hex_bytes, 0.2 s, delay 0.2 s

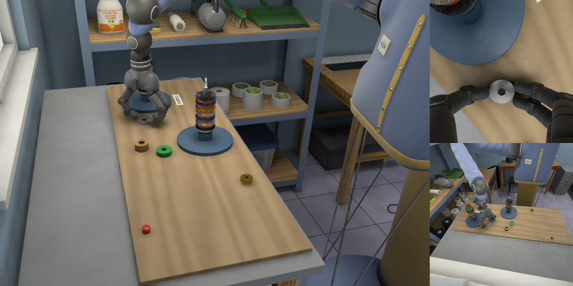R -214 648 1233, 0 100 0, 94 0 -34, 42, tips 0 -33 159, 15 32 161, -15 32 161. Base. Camera 668, 1 51 86, 100 -2 0

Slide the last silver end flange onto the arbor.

8008057FB800800800D6580083F7EA8008217FB8008167FE800800800
